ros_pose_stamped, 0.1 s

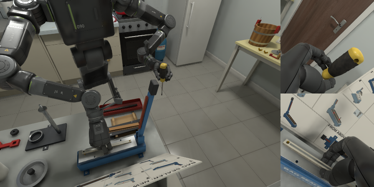R 548 -149 82, 1 -1 -100, 97 -24 1, 8, tips 15 35 124, 24 58 125, 6 58 125, -10 42 56, -22 41 51. L 443 218 237, 81 -55 -20, -56 -83 0, 20, tips 14 -29 124, 24 -63 125, 6 -65 125, -10 -43 56, -22 -42 51. Base. Camera 877 -176 659, -63 38 -68, 52 85 -1
right_pose: {position: {x: 0.5481, y: -0.1488, z: 0.0817}, orientation: {x: 0.786, y: 0.618, z: 0.000, w: 0.006}}
right_gripper: {position: 0.0080}
right_thumb: {thumb_x: 0.0155, thumb_y: 0.0349, thumb_z: 0.1240}
right_index: {index_x: 0.0239, index_y: 0.0582, index_z: 0.1254}
right_middle: {middle_x: 0.0064, middle_y: 0.0576, middle_z: 0.1253}
right_ring: {ring_x: -0.0099, ring_y: 0.0424, ring_z: 0.0562}
right_little: {little_x: -0.0217, little_y: 0.0413, little_z: 0.0508}
left_pose: {position: {x: 0.4435, y: 0.2181, z: 0.2371}, orientation: {x: 0.742, y: -0.226, z: 0.603, w: 0.186}}
left_gripper: {position: 0.0201}
left_thumb: {thumb_x: 0.0143, thumb_y: -0.0288, thumb_z: 0.1243}
left_index: {index_x: 0.0237, index_y: -0.0627, index_z: 0.1245}
left_middle: {middle_x: 0.0061, middle_y: -0.0651, middle_z: 0.1249}
left_ring: {ring_x: -0.0100, ring_y: -0.0427, ring_z: 0.0560}
left_little: {little_x: -0.0219, little_y: -0.0420, little_z: 0.0506}
base: {forward: 0.0000, left: 0.0000, turn_left: 0.000}

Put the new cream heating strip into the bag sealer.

right_pose: {position: {x: 0.5477, y: -0.1490, z: 0.0812}, orientation: {x: 0.786, y: 0.618, z: 0.002, w: 0.003}}
right_gripper: {position: 0.0092}
right_thumb: {thumb_x: 0.0154, thumb_y: 0.0339, thumb_z: 0.1241}
right_index: {index_x: 0.0237, index_y: 0.0591, index_z: 0.1253}
right_middle: {middle_x: 0.0066, middle_y: 0.0585, middle_z: 0.1251}
right_ring: {ring_x: -0.0099, ring_y: 0.0413, ring_z: 0.0562}
right_little: {little_x: -0.0213, little_y: 0.0413, little_z: 0.0507}
left_pose: {position: {x: 0.4433, y: 0.2180, z: 0.2373}, orientation: {x: 0.742, y: -0.226, z: 0.603, w: 0.186}}
left_gripper: {position: 0.0057}
left_thumb: {thumb_x: 0.0166, thumb_y: -0.0457, thumb_z: 0.1194}
left_index: {index_x: 0.0227, index_y: -0.0557, index_z: 0.1225}
left_middle: {middle_x: 0.0061, middle_y: -0.0578, middle_z: 0.1226}
left_ring: {ring_x: -0.0101, ring_y: -0.0429, ring_z: 0.0560}
left_little: {little_x: -0.0214, little_y: -0.0416, little_z: 0.0509}
